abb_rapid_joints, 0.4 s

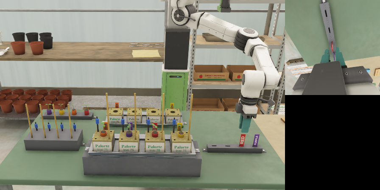R joints -59 77 101 61 -84 -75 84, 861 235 120, -1 0 -100, -100 -2 1, 22. Torso joints 583. Base. Camera 1905 -155 738, -91 -4 -41, -5 100 0
MoveAbsJ [-58.6,77.3,100.7,61.2,-83.8,-74.9,84.1], vmax, fine, tool0;
g_MoveTo 21.9;
Set_torso [582.9];
Set_base [0.0,0.0,0.0];

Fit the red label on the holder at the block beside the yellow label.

MoveAbsJ [-57.1,74.0,101.4,56.7,-82.2,-71.9,86.3], vmax, fine, tool0;
Set_torso [583.9];
Set_base [0.1,0.0,0.0];
